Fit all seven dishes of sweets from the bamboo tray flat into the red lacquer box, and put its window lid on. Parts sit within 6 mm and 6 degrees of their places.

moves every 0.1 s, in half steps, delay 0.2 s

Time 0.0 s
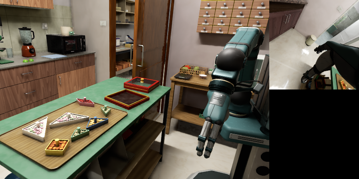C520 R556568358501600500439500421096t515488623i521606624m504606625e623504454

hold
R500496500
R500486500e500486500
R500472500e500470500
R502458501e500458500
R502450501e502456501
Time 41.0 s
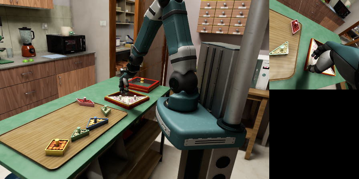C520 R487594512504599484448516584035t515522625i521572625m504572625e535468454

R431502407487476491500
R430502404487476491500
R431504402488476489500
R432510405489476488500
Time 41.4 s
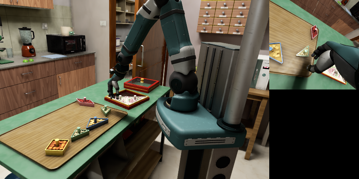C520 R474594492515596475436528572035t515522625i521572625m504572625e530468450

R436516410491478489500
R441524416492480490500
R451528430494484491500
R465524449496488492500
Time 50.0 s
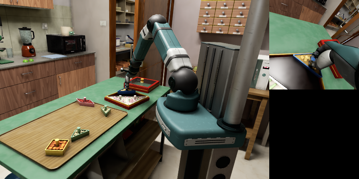C520 R490608576488599490483508598005t516538624i521561626m504555624e528495493

R500508507
R499504504
hold
hold
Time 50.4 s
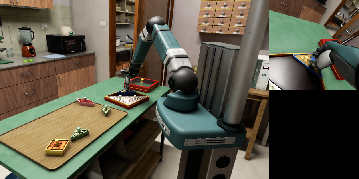C520 R490611578488599490483508598005t516538624i521561626m504555624e527497495

Rt501506498i499493498
R500498500t500502499i500498499
Rt500499500i500501500m500501500
Rt500497500i500503500m500504500
Rt500495500i500505500m500506500
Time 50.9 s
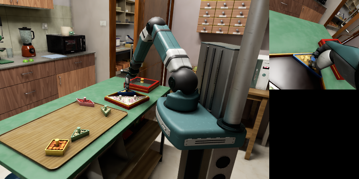C520 R490611578488599490483508598006t515537624i521562626m504555624e527497495

Rt500489500i500507499m500510501
Ri500504499
R501496498t500492500i500503499m500507501
R501482498t500495501i500503500m500506501
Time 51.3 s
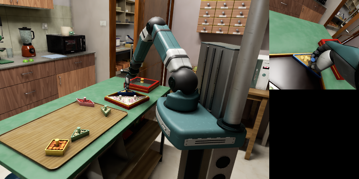C520 R490611578488599490483508598021t515529624i521568626m504564624e527497495

R498466499498498499500
R493454495499494497500
R487450491499490494500
R479454485497482491500
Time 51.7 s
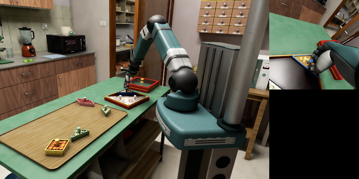C520 R489606577489599490482508598033t515523625i521571625m504571625e528495493

R470460480497474486500
R464472475496470485500
R460480473497468483500
R460488470497466483500
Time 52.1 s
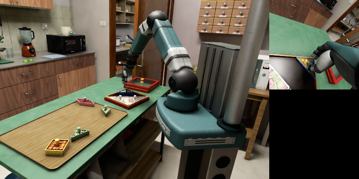C520 R485597574499599487468512594033t515523625i521571625m504571625e527491489

R458492469497466483500
R457498468496466485500
R457500468497466486500
R457500468497466486500
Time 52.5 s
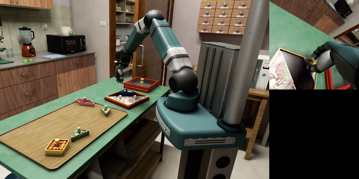C520 R477594567514598487447519583033t515523625i521571625m504571625e523490486

R457500468497464486500
R457502468497464486500
R459502467497466486500
R458500466496466488500
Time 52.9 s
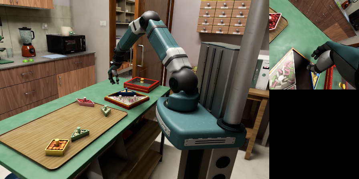C520 R468594561528596490429527565033t515523625i521571625m504571625e518492485

R459500467498466489500
R459500467498464489500
R459502467498464489500
R459502467498464489500
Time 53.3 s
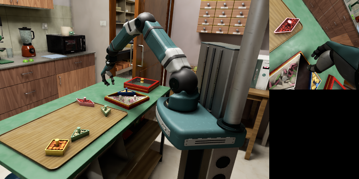C520 R460594554538592498418535545033t515523625i521571625m504571625e513493484

R459500467498464489500
R460500466496464488500
R462502467496466488500
R462502467497464491500
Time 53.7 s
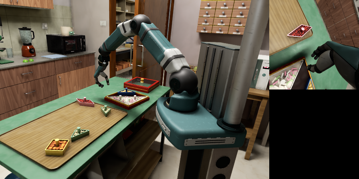C520 R452594548546589508412543520033t515523625i521571625m504571625e508496482

R462500467497464491500
R462500467497464491500
R462500467497464491500
R462502467497464491500
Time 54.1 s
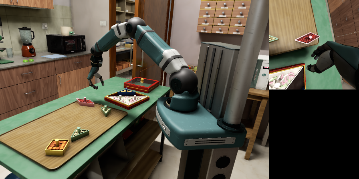C520 R444594541549585519414551495033t515523625i521571625m504571625e502499480

R464502468497464491500
R464506468497464491500
R464510468496464492500
R465514469496464492500
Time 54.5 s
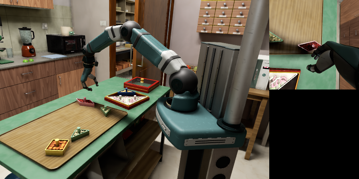C520 R436595534548582530423556471033t515523625i521571625m504571625e496503477

R467518470496466492500
R469520471496466492500
R472518474497470493500
R481514482498478496500
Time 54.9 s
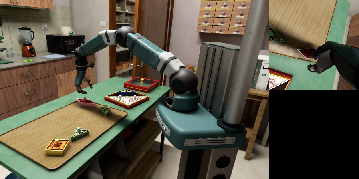C520 R428598528544580540437559450033t515523625i521571625m504571625e490509475

R488510489498486496500
R493504495
R498502499500498500500
hold
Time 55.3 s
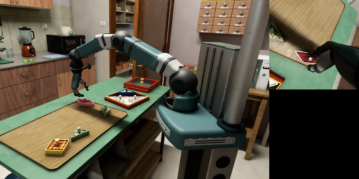C520 R424601525540580545447560440033t515523625i521571625m504571625e486515474

hold
R497512501t500507500i500495500m500495500
R494528501
R496538502t500507500i500495500m500495500
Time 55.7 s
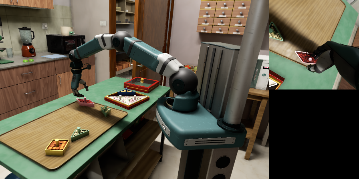C520 R424601525540580545447560440033t515523625i521571625m504571625e486515474

R501540503t500506500i500495500m500495500
R503530502t500505500i500495500m500495500
R503522502t500505500i500495500m500495500
R502514501t500505500i500495500m500495500
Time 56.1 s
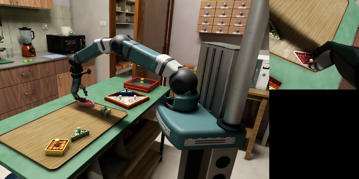C520 R423609525540580545448560440017t515532625i521564625m504564625e485519475

R500510500t500501499i500501500m500495500
Rm500495500
Ri500502500m500495500
Rm500494500
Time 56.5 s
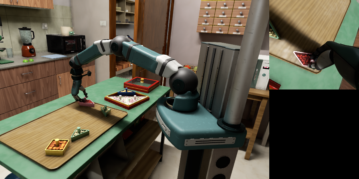C520 R423611525540580545447560440014t515531625i521561625m504557625e484521475

Rt501505499i500499500m500499499
Rt501511497i500496499m500499498
R497502498t501516496i499493498m501498498
R493500493500498500500t501517495i499492497m501496498
R491496489
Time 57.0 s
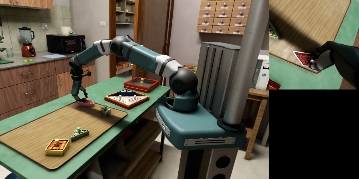C520 R423611525540580545447560440012t515531625i521561625m504555625e484521475

R491490489500498500500m500497499
R492474490500498500500
R495458494500498500500
R499444497t501512496i500490497m500495498
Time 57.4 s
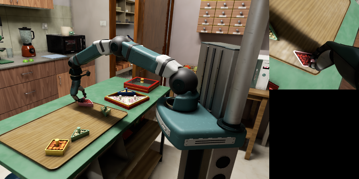C520 R422610523539580546448560439009t515533624i521560625m504554625e484520474

R501436498502500501500
R500444500
R500458500502500501500
R500478500
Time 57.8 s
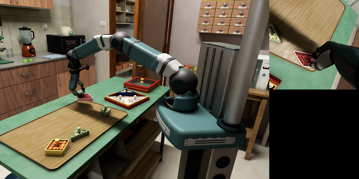C520 R421599523538580546448560439006t515536624i522561625m504553625e485515473

hold
R500500500500500500500
hold
Rt502510497i499489496m501497498
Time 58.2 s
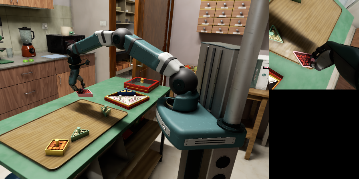C520 R421594522537580547448560439006t515536624i522561625m504553625e487512472

hold
hold
Rt501511497i499491497m500498499
Rt500511497
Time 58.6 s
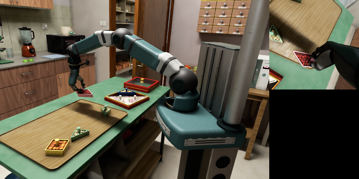C520 R421594523537580547448560439006t516536624i522561625m505553624e487512472

hold
hold
hold
hold
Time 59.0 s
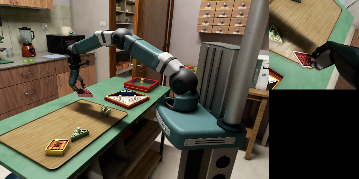C520 R421594523537580547448560439006t516536624i522561625m504553625e487512472

hold
R508498506502510501500
R515496513501520503500
R524496521501528503500
R529496525502534504500
R531496526502536504500
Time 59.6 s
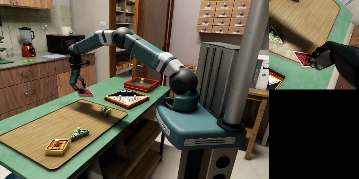C520 R423593524540580544443560444006t516536624i522561625m504553625e488511473

R532498524502538504500
R532498527501538506500
R532498527501538506500
R532498527501538506500
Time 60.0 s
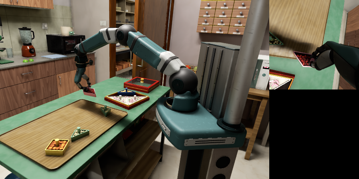C520 R430593529548581533428558462006t516536624i522561625m504553625e492507475

R532498527501536506500
R532500527501536506500
R532500527499538504500
R534498528499538504500
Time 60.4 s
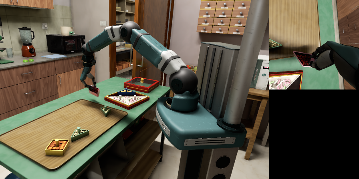C520 R437593534552583520418555484006t516536624i522561625m504553625e496504478

R534498528501538506500
R534498528501538506500
R534498525501538506500
R532500527501536506500
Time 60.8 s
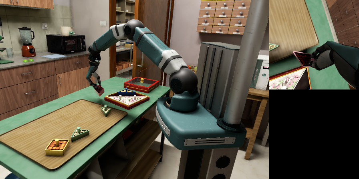C520 R444593540553585504415552509006t516536624i522561625m504553625e501501481

R535500526501536506500
R535498526501538506500
R535498526501538506500
R535500526501536506500
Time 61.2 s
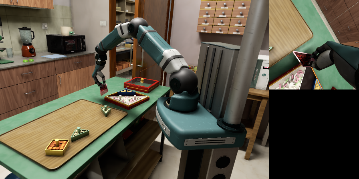C520 R451593545548587490419548533006t516536624i522561625m504553625e505499483

R535500526500536507500
R537500528500538507500
R537502528500538507500
R537502528502538508500
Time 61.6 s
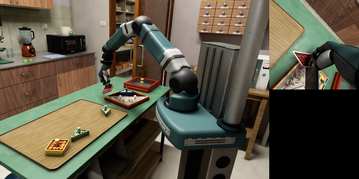C520 R459593550539589478429545554006t516536624i522561625m504553625e510497485

R536502525502536508500
R539502524500536507500
R536502525500536507500
R533508523500532507500
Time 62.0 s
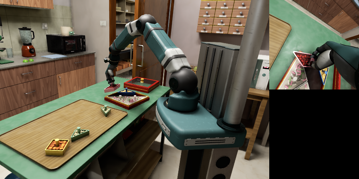C520 R466594555526591469445541573006t516536624i522561625m504553625e515495487

R528514519501528506500
R518524512501518503500
R508532506502508501500
R503528502
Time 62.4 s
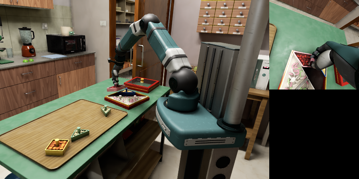C520 R472596560513592464462538584006t516536624i522561625m504553625e519495488

R503520499500500500500
R500510500
hold
hold
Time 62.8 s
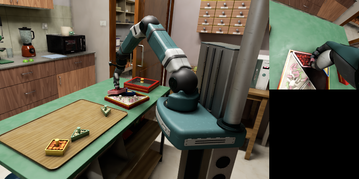C520 R473602561511593464465538586006t516536624i522561625m504553625e519497490

hold
R503498499502500501500
R503498499503502502500
R503498499505502503500
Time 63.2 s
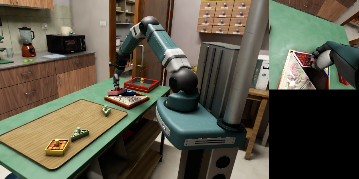C520 R473602561511593464465538586006t516536624i522561625m504553625e518497490

R504500498507500505500
R503504499505500503500
R501508498503500502500
R500514500
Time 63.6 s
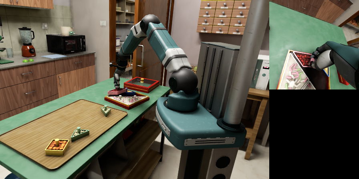C520 R474602561508594467465533587006t516536624i522561625m504553625e519495489

R500516500
R498516499
R498518499
R497518498
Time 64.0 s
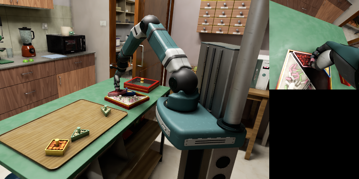C520 R474605561508595468465532588006t516536624i522561625m504553625e519496490

R496516499
R496512499
R496510499
hold
